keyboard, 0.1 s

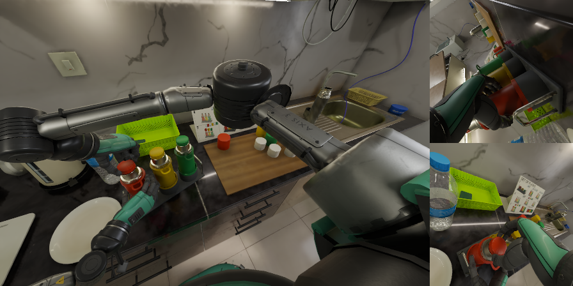R -256 328 268, -1 100 1, 29 -1 96, 39, tips 15 19 124, 24 72 125, 6 72 125, -10 43 56, -22 42 51. L -251 444 262, -49 18 85, -87 -1 -50, 61, tips 15 -9 124, 21 -84 125, 4 -85 125, -13 -85 121, -27 -84 109. Base. Head -23 40. Camera 550, 1 67 74, 100 -1 0

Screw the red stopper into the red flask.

R> x15 thumb 0 3 -1 index 0 -2 0 middle 0 -1 -1 L> x15
